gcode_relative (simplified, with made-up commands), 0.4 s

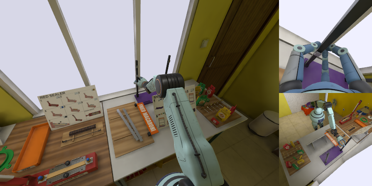R 833 -101 1012, 95 6 -31, 7 -100 3, 10, tips 0 -23 147, 4 4 146, -10 4 144. Base. Camera 48 180 1578, 70 -26 -66, -35 -94 0

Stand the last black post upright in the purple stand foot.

G91 G1 X0.0 Y0.0 Z0.0 A0.0 B0.0 C0.0 S25.6
M100 (thumb) 0.0 -16.1 3.2
M100 (index) 14.4 12.1 2.1
M100 (middle) -10.8 8.8 2.1
